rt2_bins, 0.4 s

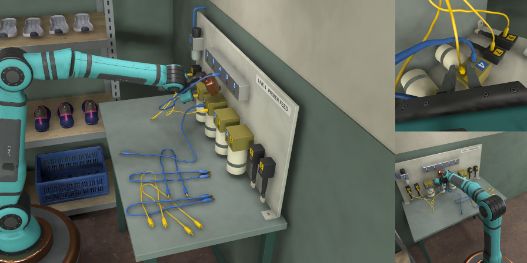R 840 89 155, 53 52 -67, 4 78 63, 22. Camera 278 -1407 983, 31 79 -53, 93 -35 2

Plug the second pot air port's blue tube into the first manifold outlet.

0 94 149 154 120 129 168 203
